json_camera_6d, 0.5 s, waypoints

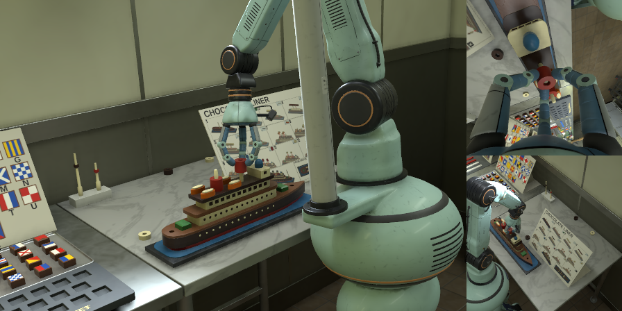R 20 13 1400, 2 100 4, -13 4 -99, 26, tips 0 -18 146, 19 11 146, -20 12 146. Base. Camera 1430, -6 -95 -30
{"arm": {"position": [0.020, 0.013, 1.400], "rotation": [0.991, -0.012, -0.131, -0.131, 0.043, -0.990], "gripper": 0.026, "thumb": [0.000, -0.018, 0.146], "index": [0.019, 0.011, 0.146], "middle": [-0.020, 0.012, 0.146]}, "base": [0.000, 0.000, 0.000]}

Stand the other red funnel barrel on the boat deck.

{"arm": {"position": [0.021, 0.037, 1.408], "rotation": [0.991, -0.010, -0.131, -0.130, 0.044, -0.991], "gripper": 0.011, "thumb": [0.000, -0.009, 0.142], "index": [0.006, 0.006, 0.141], "middle": [-0.007, 0.005, 0.140]}, "base": [0.000, 0.000, 0.000]}
